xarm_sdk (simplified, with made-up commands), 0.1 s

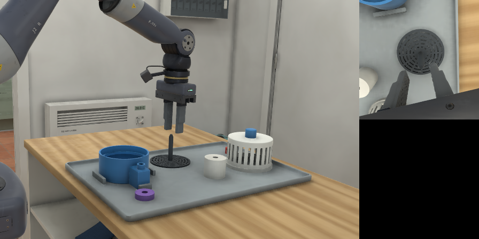R 591 98 104, -1 0 -100, -15 99 0, 36. Base. Camera -19 -859 369, 54 82 -21, 84 -54 4
arm.set_servo_cartesian([590.8, 97.5, 103.9, 179.9, -0.7, -171.6])
arm.set_gripper_position(275)
base.move(0.0, 0.0, 0.0)

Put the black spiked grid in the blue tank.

arm.set_servo_cartesian([589.8, 99.4, 80.1, 179.9, -0.7, -171.6])
base.move(-0.1, 0.0, 0.0)
